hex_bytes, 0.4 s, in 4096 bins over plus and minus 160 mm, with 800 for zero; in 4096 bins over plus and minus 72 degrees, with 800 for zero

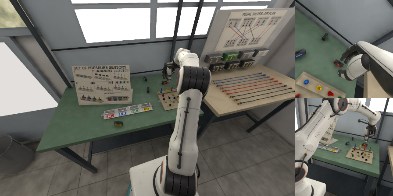R 180 549 824, 0 100 -2, -27 2 96, 39, tips 21 36 177, 34 97 178, 9 96 178, -14 57 94, -30 56 84. Base. Camera 1492, 0 70 72, 100 0 0

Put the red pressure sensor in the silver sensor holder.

86198B8877FF800806B64800800800800800800800800800800800800800800800800800800
